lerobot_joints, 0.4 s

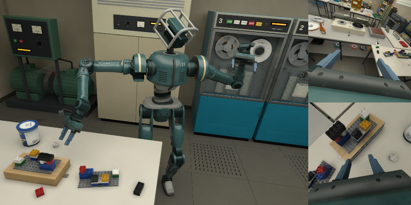R joints 55 94 -82 97 -132 49 81, 391 -641 128, 35 -47 -81, -80 -59 0, 52. L joints 3 68 63 129 -74 90 10, 330 356 513, 80 -42 -43, -45 -89 3, 110. Torso joints 453. Base. Camera 1333 -388 818, -87 20 -44, 19 98 7
{"right_j1.pos": 55.3, "right_j2.pos": 94.0, "right_j3.pos": -82.2, "right_j4.pos": 97.3, "right_j5.pos": -131.8, "right_j6.pos": 49.4, "right_j7.pos": 80.8, "right_grip.pos": 47, "left_j1.pos": 2.8, "left_j2.pos": 68.4, "left_j3.pos": 62.5, "left_j4.pos": 128.8, "left_j5.pos": -74.0, "left_j6.pos": 89.6, "left_j7.pos": 10.1, "left_grip.pos": 100, "t1.pos": 453.0, "forward.pos": 0.0, "left.pos": 0.0, "turn_left.pos": 0.0}

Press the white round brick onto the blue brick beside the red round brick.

{"right_j1.pos": 54.0, "right_j2.pos": 93.6, "right_j3.pos": -82.7, "right_j4.pos": 96.6, "right_j5.pos": -134.2, "right_j6.pos": 58.7, "right_j7.pos": 96.8, "right_grip.pos": 47, "left_j1.pos": 2.8, "left_j2.pos": 68.4, "left_j3.pos": 62.5, "left_j4.pos": 128.8, "left_j5.pos": -74.0, "left_j6.pos": 89.6, "left_j7.pos": 10.1, "left_grip.pos": 100, "t1.pos": 453.0, "forward.pos": 0.0, "left.pos": 0.0, "turn_left.pos": 0.0}
